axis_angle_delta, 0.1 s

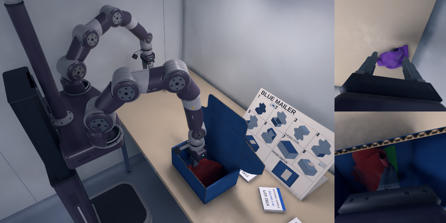R 386 -342 35, 0 0 -100, 1 100 0, 2. L 514 325 146, -1 0 -100, 1 100 0, 70. Base. Camera -64 -870 951, 38 65 -66, 85 -53 -3

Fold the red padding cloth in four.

right position: 0.0 -0.3 0.3; rotation: 0.95 0.27 -0.14 0.1; gripper: 0.0
left position: 0.0 0.0 0.0
base: 0.0 0.0 0.0
